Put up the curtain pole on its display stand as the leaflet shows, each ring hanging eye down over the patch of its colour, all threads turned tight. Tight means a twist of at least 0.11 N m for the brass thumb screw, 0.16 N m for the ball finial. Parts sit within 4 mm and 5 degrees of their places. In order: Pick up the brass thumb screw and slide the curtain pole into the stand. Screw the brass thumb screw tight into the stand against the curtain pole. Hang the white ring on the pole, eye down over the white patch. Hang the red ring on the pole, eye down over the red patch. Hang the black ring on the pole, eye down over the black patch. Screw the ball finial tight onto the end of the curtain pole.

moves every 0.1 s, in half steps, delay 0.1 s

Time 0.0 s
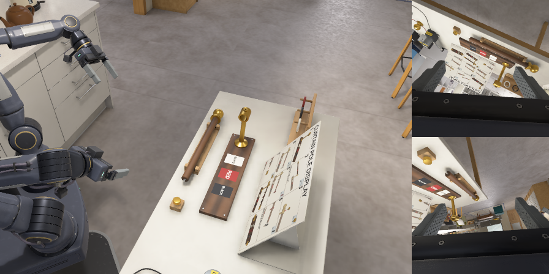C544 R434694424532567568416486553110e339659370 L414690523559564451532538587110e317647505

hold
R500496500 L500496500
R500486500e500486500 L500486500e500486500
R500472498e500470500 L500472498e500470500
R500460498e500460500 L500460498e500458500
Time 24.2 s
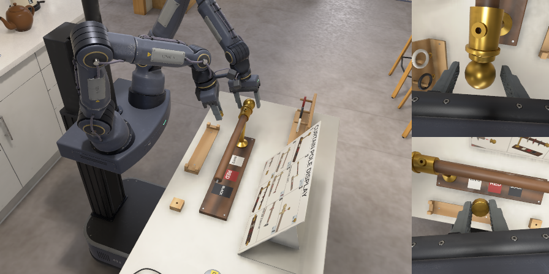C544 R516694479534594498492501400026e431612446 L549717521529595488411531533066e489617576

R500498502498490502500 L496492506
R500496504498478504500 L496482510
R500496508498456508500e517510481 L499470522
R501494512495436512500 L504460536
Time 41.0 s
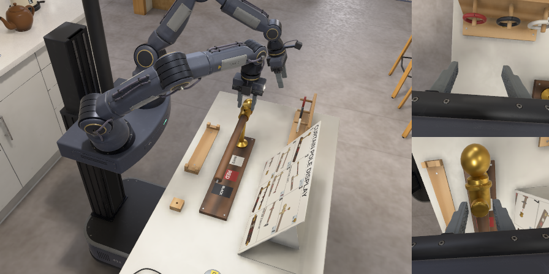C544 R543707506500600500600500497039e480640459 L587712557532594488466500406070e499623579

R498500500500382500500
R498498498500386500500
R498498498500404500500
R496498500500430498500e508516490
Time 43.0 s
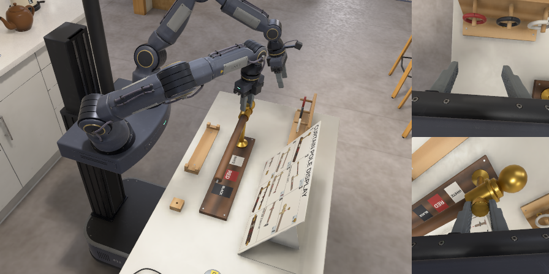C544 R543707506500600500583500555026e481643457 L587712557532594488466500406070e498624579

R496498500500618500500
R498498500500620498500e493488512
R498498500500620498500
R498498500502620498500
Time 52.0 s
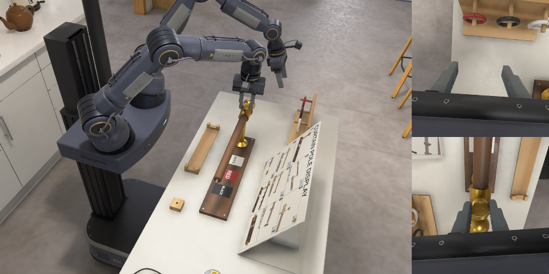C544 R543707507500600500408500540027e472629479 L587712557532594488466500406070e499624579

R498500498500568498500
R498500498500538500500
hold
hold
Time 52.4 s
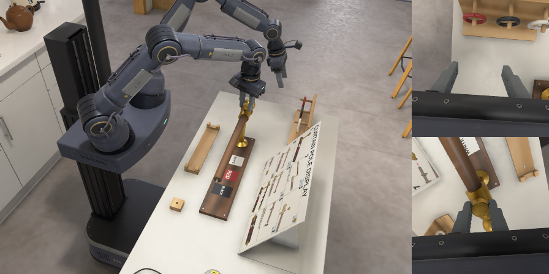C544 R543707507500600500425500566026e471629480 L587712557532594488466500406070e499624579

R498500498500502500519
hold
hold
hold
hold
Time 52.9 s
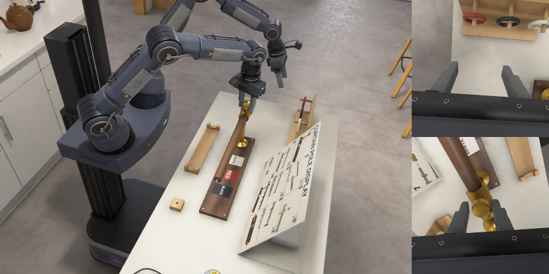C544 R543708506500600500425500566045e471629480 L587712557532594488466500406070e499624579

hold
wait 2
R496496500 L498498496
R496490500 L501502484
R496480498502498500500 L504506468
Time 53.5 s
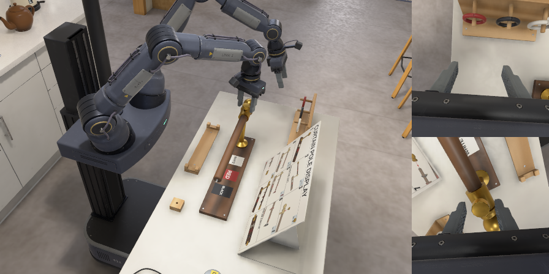C544 R543707507500600500425500567045e471629480 L587712556532594488466500406070e499624579

R492466492502494498500 L511516440
R487456483504486498540 L518522417500498500500
R470452464510470499540 L521526399
R453454444516452497540 L521526397
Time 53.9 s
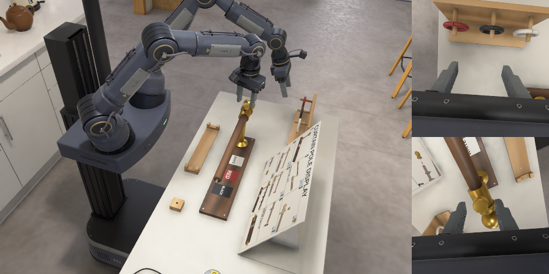C544 R540699503501600504418499557045e467625475 L591717540531594489467500406070e505628569

R438462423518434493540 L519526399500500498500
R427470408521420489539 L519528403
R421476402521414483500 L520534419
R421478400519414477500 L521540439
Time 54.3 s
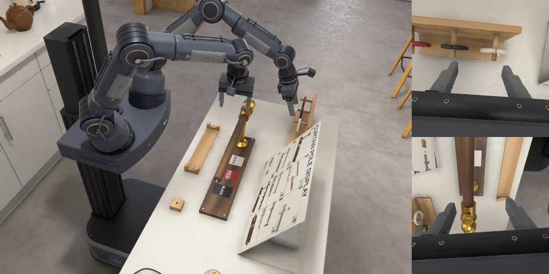C544 R525692485503598519400502506090e450616454 L596724520532594489467500406070e511636556

R421480398515414471500 L520548465
R423484400512416467500 L517548485
R425490402506418462500 L514542495
R425494400502422458500 L510534497
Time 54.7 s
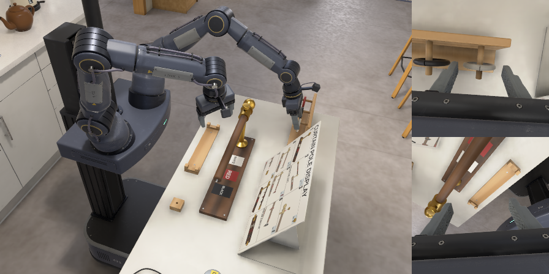C544 R507689461513594533424531443090e427613441 L600735514532594489467500406070e517644551

R427498400496424456500 L506524498
R431500406490428455500 L504512500
R431506406484430455500
R435508409480434457500
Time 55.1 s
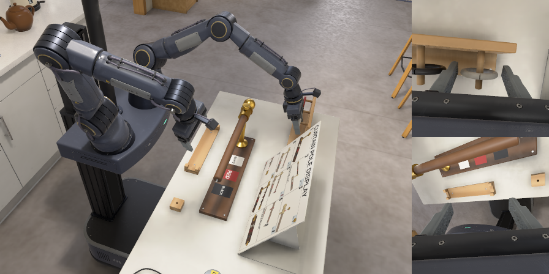C544 R494689443524590536468542415090e408611443 L601738514532594489467500406070e518647550

R435510405474434457500 L498500502
R431512402468434456500
R433516406466436460500
R436516411464440464500
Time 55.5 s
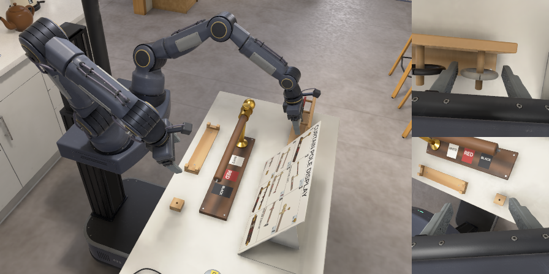C544 R480692423536588531522524406090e401610448 L601738514532594489467500406070e518647550

R446514423466450468500
R461508446473464479500
R476504469483478487500 L498498502500500500497
R489502487
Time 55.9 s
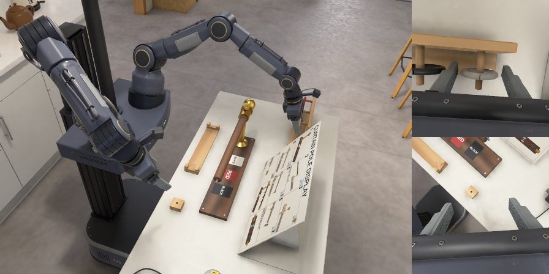C544 R471695410544586525550500414090e400610450 L601738514532594489467500406070e518647550

R496500498
hold
L500498500500500500497
hold
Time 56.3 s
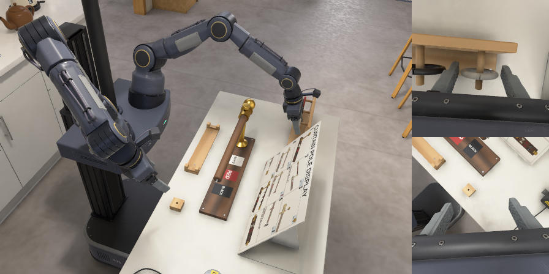C544 R471695410543586525550500414090e400610450 L601738514532594489467500406064e518648550

L498498502500500500497
hold
L498498502498500498497
hold
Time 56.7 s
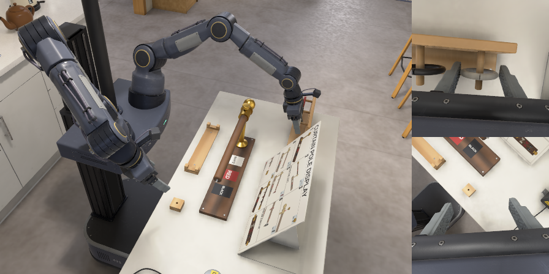C544 R471695410543587525550500414090e400610450 L601738514533594488467500406058e518647550

L498498502500500500497
hold
L500498502500500500497
hold
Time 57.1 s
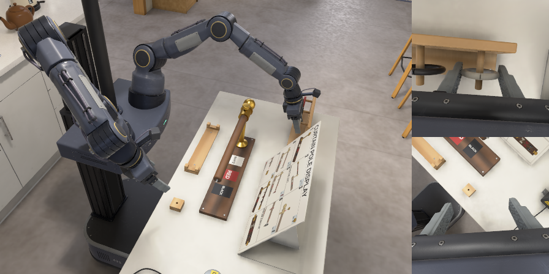C544 R471695410543587525550500414090e400610450 L601738514532594488467500406055e518647550

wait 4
R500498504
hold
R498498504
hold
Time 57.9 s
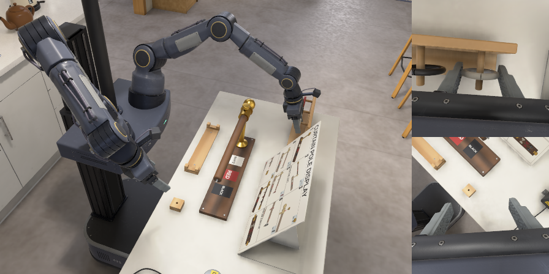C544 R471695410543587525550500414090e400610450 L601738514532594488467500406055e518647550

L498498504
hold
L498496502
L494492502
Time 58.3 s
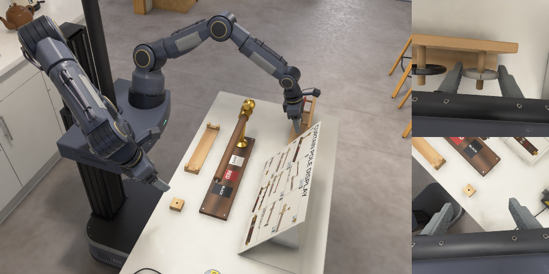C544 R471695410543587525550500414090e400610450 L601737514532594488467500406055e518647551

L486486505
L476482509
L461480512500502500500
L449474511500506500500
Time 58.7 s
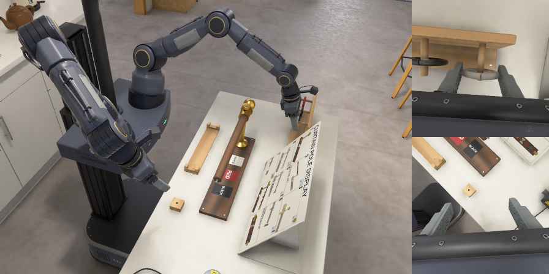C544 R471695410543587525550500414090e400610450 L596734516532594488466500406055e515641552

L438460507500516500500
L428440498500526500500
L423422488500536500500
L421410480500544502500
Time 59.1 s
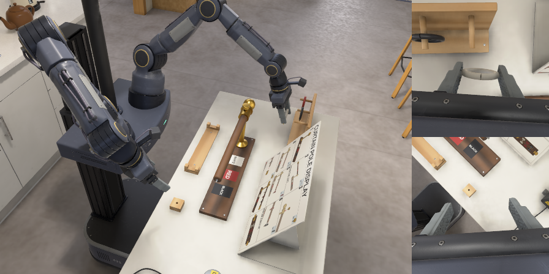C544 R471695410543587525550500414090e400610450 L582723516531594483450500413055e505629560

L417404476500548502500
L415406470500550500500
L412414456500554500500
L413430442500554502500
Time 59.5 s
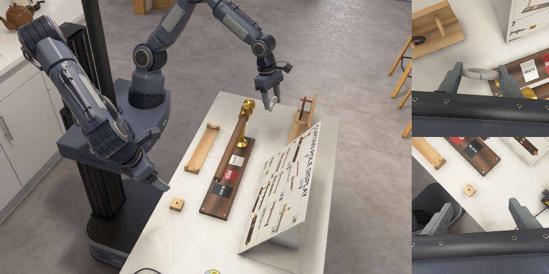C544 R471695410543587525550500414090e400610450 L562702507521594472420500441055e494620570

L414448422500554502500
L417464404500552502500
L425482390500544500500
L430494380500538500500
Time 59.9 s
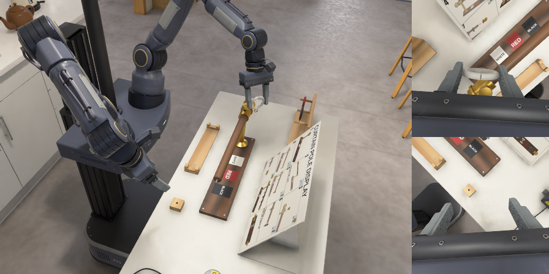C544 R471695410543587525550500414090e400610450 L547696490511594467405500469055e492619567

L434502377500534500500
L438506377500534500500
L442508379498532500500
L440506379498530500500
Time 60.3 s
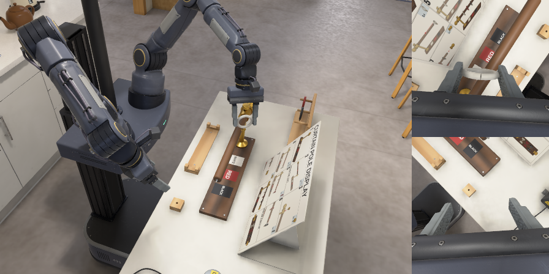C544 R471695410543587525550500414090e400610450 L532697460501594466400500496055e496623551

L438506375498532500500
L440508379500532500500
L440508379498532500500
L444510385498528500500
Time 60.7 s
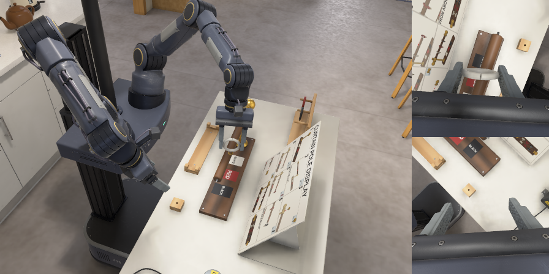C544 R471695410543587525550500414090e400610450 L521699437494594466401500517055e497634530

L451518399498526500500
L458534420498522500500
L474550451498514500500
L487564475
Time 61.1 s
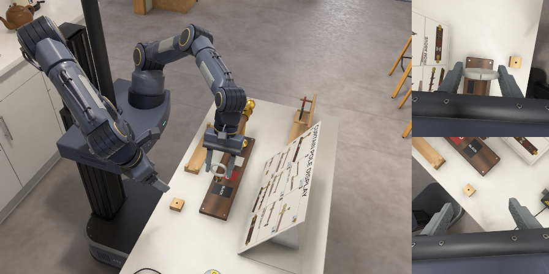C544 R471695410543587525550500414090e400610450 L512706419488594468405499532055e495647513

L496568496498502500500
L500560506
L500542508
L500526506
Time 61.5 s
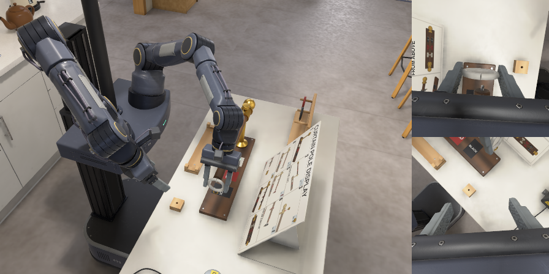C544 R471695410543587525550500414090e400610450 L512719418488594467406500533055e497650512

L500510504
hold
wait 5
L498496508500500498500
L497496512500502498500
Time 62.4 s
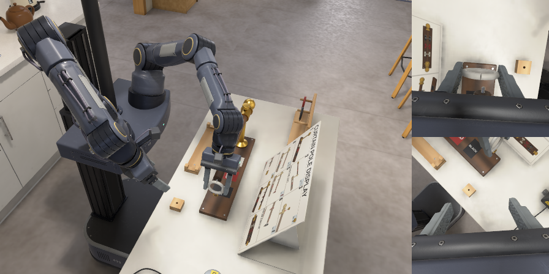C544 R471695410543586525550500414090e400610450 L512720419488594467406500533055e497650512

L499494520500502498500
L503494528500502498500
L506494538
L512496547500500498500
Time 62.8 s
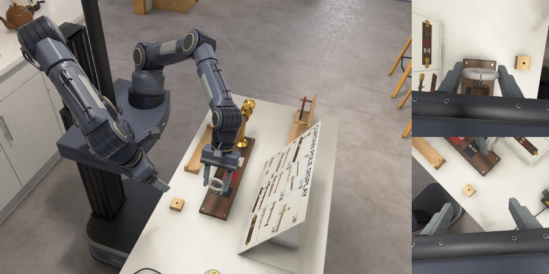C544 R471695410543586525550500414090e400610450 L513720424489594467406501534055e498646517

L519496559
L522496571
L528496584
L529496592
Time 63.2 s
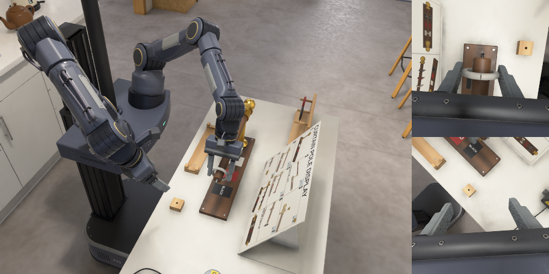C544 R471695410543586525550500414090e400610450 L517719436490594467406502534055e502639529

L531496594
L529496592
L531496592
L531496594
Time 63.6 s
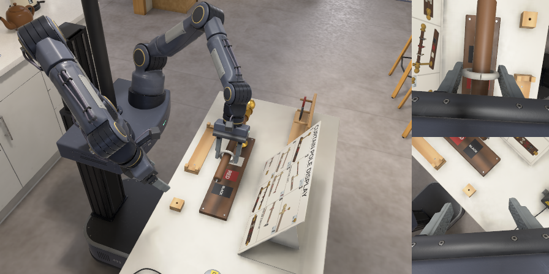C544 R471695410543586525550500414090e400610450 L524719455490594467406502534055e505633545

L531496594
L531496592
L526498579
L521498567
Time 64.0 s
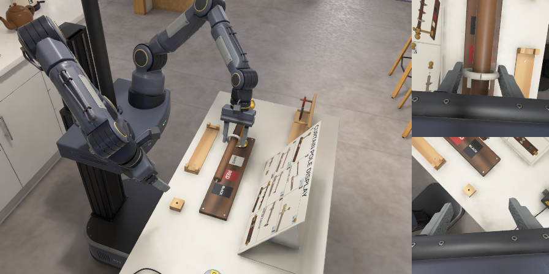C544 R471695410543586525550500414090e400610450 L531718474490594467406502534055e506630559

L514498543
L509498524
L501500510
hold
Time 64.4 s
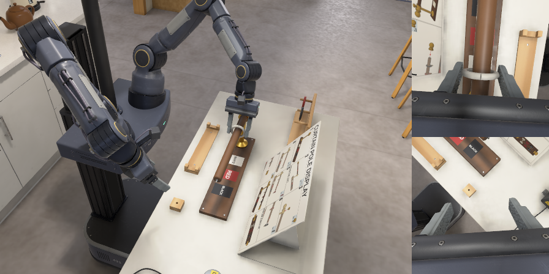C544 R471695410543586525550500414090e400610450 L534718482490594467406502534055e506629563

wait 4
L500500502
hold
hold
hold
L496500500
L494502500
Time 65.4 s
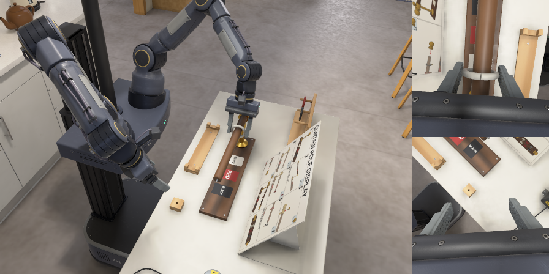C544 R471695410543587525550500414090e400610450 L534719482490594467406502534055e506629563

L496504500
L498504502498500502515
hold
L498500502500500500500
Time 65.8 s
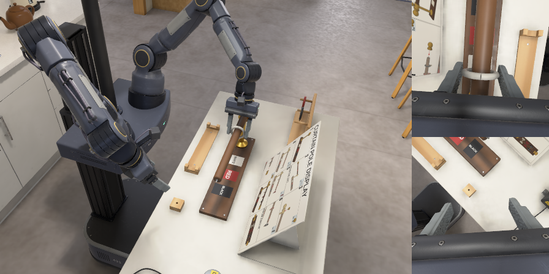C544 R471695410543586525550500414090e400610450 L534719482489594467406501534057e506630563

hold
hold
hold
L498500504500500502500
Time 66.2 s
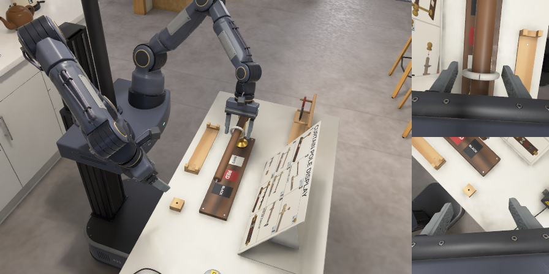C544 R471695410543587525550500414090e400610450 L534720482489594467406501534070e506630563

L498500506502500502482
hold
hold
hold
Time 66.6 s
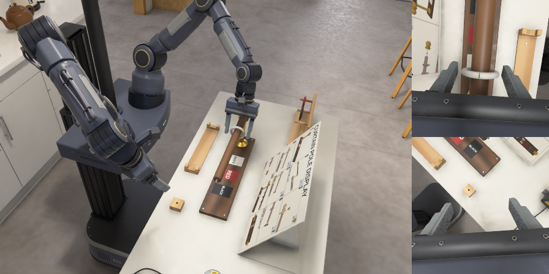C544 R471695410543587525550500414090e400610450 L533720482488594468406500534070e506630563

hold
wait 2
L498498502
L498496502
L498496502498500496500
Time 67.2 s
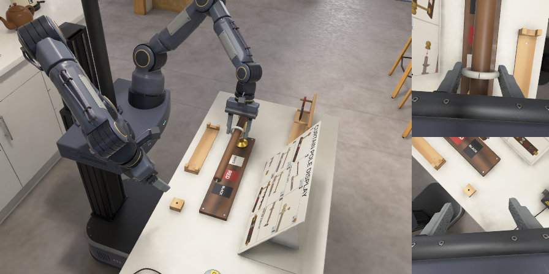C544 R471695410543587525550500414090e400610450 L533720482488594468406500534056e506630563

L500496502496500492500
L500498502497500490500
L500498500497500490500
L498500500
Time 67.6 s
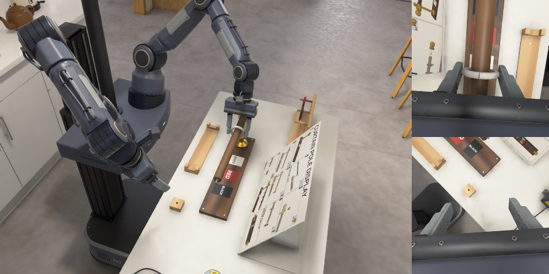C544 R471695410543587525550500414090e400610450 L534719482494594466406507534056e505628564

L500502502498500498514
hold
hold
hold
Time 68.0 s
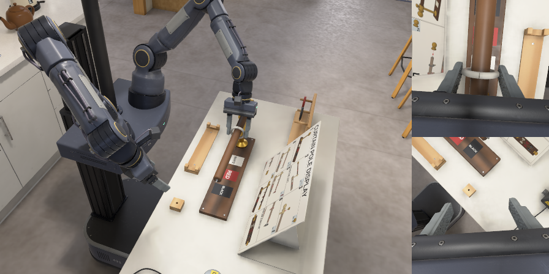C544 R471695410543587525550500414090e400610450 L534720482495594465406508534064e504628564

hold
hold
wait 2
L498490504
L500478504
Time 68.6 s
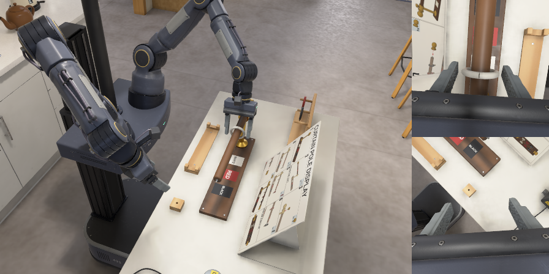C544 R471695410543587525550500414090e400610450 L534719482495594465406508534070e504628564

L502460508500498500500
L507444514500494500500
L521434529500486500500
L536432546500476502500
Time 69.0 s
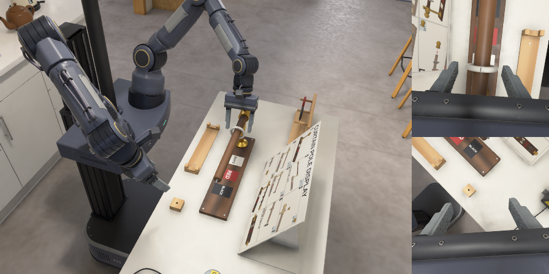C544 R471695410543586525550500414090e400610450 L536709485497594465405508529070e500624568

L555438567500464502500
L570452582498454502503
L581470592498446502500
L585488592498444504500
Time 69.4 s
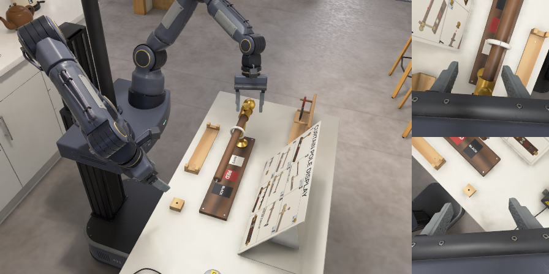C544 R471695410543586525550500414090e400610450 L548699498505593464400507503070e495620576

L590508591500444504500
L595522593500442502500
L594528591500444502500
L592530591498442502500
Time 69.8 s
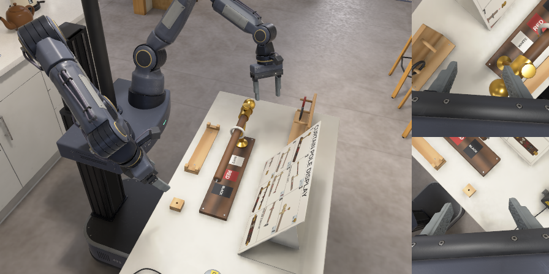C544 R471695410543587525550500414090e400610450 L568701517517593469408504462073e497623578

L592530591498442502500
L593532593500442502500
L591530593500444502500
L589532593500444502500
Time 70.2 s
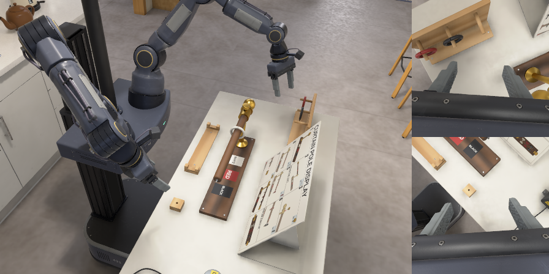C544 R471695410543587525550500414090e400610450 L591709539527594479436501423073e505629577

L582536582500450500500
L573540564500458500500
L558546545500470500500
L539546522500482500500
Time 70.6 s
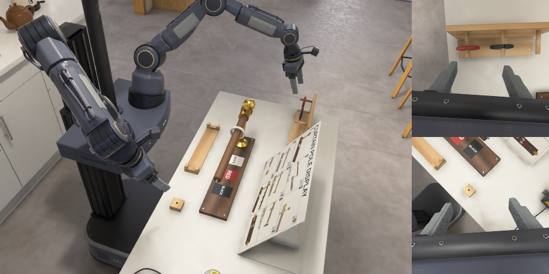C544 R471695410543587525550500414090e400610450 L607718553531594488463500407073e515639574

L522536507
L510524501
L502510498
hold
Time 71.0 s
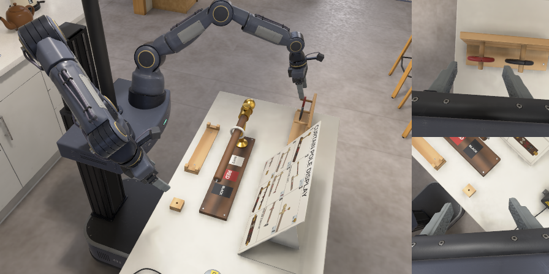C544 R471695410543587525550500414090e400610450 L611724554532594489466500406073e518644573

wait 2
L498498502
hold
L500504500498500500497
L502514498
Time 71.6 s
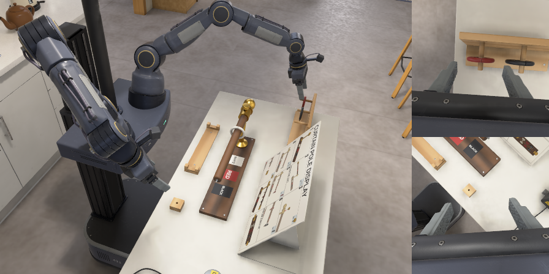C544 R471695410543587525550500414090e400610450 L611724554532594489466500406073e518644573

L504528498
L508544496
L512550497
L512546495
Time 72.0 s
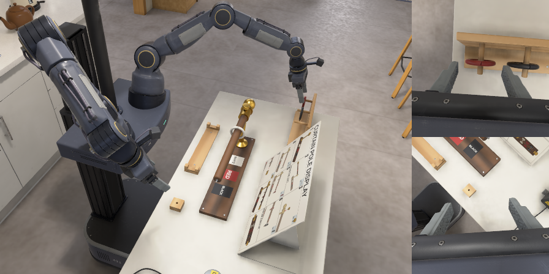C544 R471695410543587525550500414090e400610450 L613733553532594488466500406070e522650573

L510532497
L506520498500498498500
L502510500
L498502500
